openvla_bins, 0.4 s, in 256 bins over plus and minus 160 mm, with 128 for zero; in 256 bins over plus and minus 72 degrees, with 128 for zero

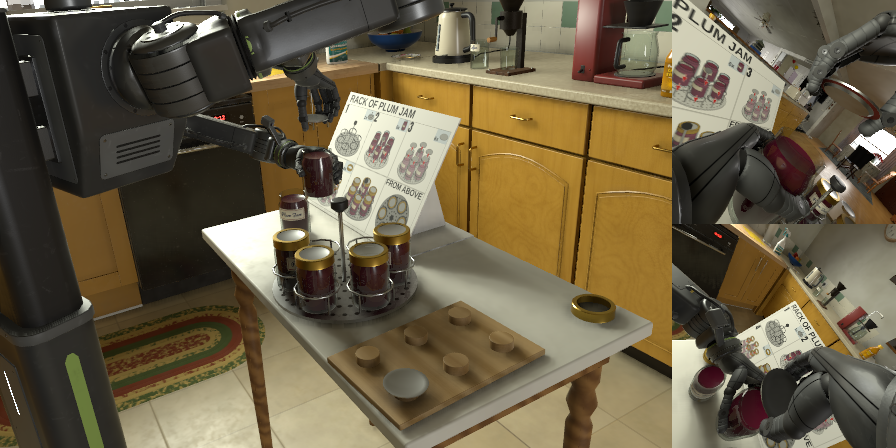R -45 -204 1151, 7 92 39, 44 -38 81, 52, tips 13 7 105, 18 73 106, 4 69 105, -11 67 103, -23 68 91. L -34 -109 1180, 16 53 -83, -99 12 -12, 56, tips 12 -4 105, 17 -72 105, 3 -73 106, -11 -75 102, -24 -76 91. Base. Camera 532, -7 -92 -39

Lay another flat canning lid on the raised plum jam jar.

128 128 127 128 128 128 158 128 128 128 128 128 128 128 128 128 128 128 128 128 128 128 128 128 127 128 128 128 129 128 128 128 128 128 128 128 128 128 128 128 128 128 128 128 128 128 128
